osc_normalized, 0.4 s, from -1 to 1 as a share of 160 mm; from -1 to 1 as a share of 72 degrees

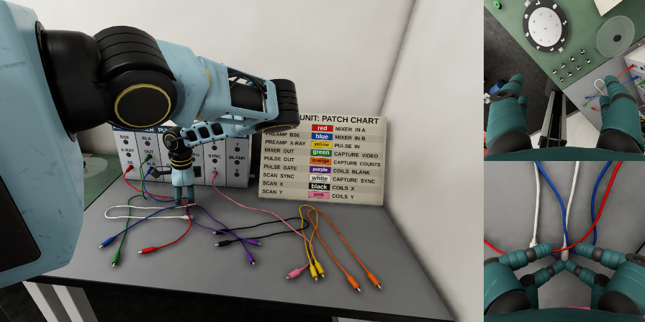R 367 -361 28, 0 0 -100, 95 -32 0, 26, tips 19 -21 109, 19 21 109, -19 6 123, -19 -6 123. L 547 106 361, 0 0 -100, 29 -96 0, 112, tips 19 66 131, 19 -66 131, -19 -66 131, -19 66 131. Base. Camera -256 -198 520, 76 -44 -48, -49 -87 3

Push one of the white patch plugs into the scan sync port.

[0.013, 0.000, -0.039, 0.000, -0.005, -0.021, 0.52, 0.000, 0.000, 0.000, 0.000, 0.000, 0.000, 0.000, 0.006, 0.031, 0.000, -0.006, 0.031, 0.000, 0.000, 0.000, 0.000, 0.000, 0.000, -1.00, 0.000, 0.000, 0.000, 0.000, 0.000, 0.000, 0.000, 0.000, 0.000, 0.000, 0.000, 0.000, 0.000, 0.000, 0.000]
